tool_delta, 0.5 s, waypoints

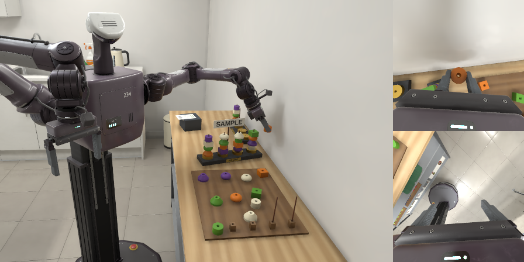R -301 384 684, 0 100 0, -62 0 -78, 110. L 353 509 1292, 57 82 -5, -8 0 -100, 36. Base. Camera 702, 1 38 92, 100 -3 0

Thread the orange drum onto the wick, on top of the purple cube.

R500500500 L497377470509500488490 B500500500
